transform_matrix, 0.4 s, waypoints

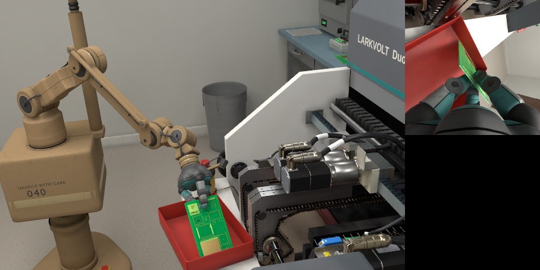R 653 544 132, 78 14 -61, 48 -76 45, 0, tips 0 -7 117, 10 6 120, -8 5 119. Camera 1712 446 844, -90 10 -42, 14 99 -7
matrix: 0.399 0.480 0.781 0.653 0.640 -0.756 0.138 0.544 0.657 0.445 -0.609 0.132; gripper: 0.000; thumb: 0.000 -0.007 0.117; index: 0.010 0.006 0.120; middle: -0.008 0.005 0.119

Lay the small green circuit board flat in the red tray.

matrix: 0.401 0.481 0.779 0.653 0.643 -0.754 0.134 0.544 0.652 0.448 -0.612 0.129; gripper: 0.008; thumb: 0.000 0.008 0.104; index: -0.010 -0.006 0.098; middle: 0.011 -0.006 0.098
